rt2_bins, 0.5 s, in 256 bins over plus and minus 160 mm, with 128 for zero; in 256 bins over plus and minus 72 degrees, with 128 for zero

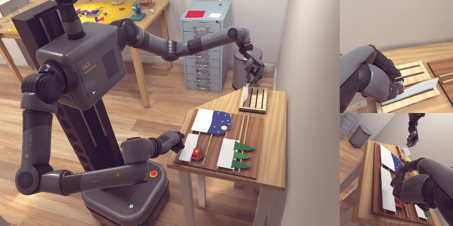R 474 -89 65, 19 27 -94, 16 94 30, 0, tips 35 77 94, 30 110 120, 6 40 65, -13 37 59. L 600 401 86, -5 -66 -75, -97 -16 20, 0, tips 17 -40 123, 24 -55 124, 6 -52 125, -13 -42 57. Base. Camera 836 -616 805, -43 62 -65, 87 48 -11

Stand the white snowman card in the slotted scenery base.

0 127 127 128 128 128 128 255 128 128 128 128 128 128 128 128 128 128 128 128 127 128 121 128 125 126 255 128 128 128 128 129 127 128 128 128 128 127 127 128 128 128
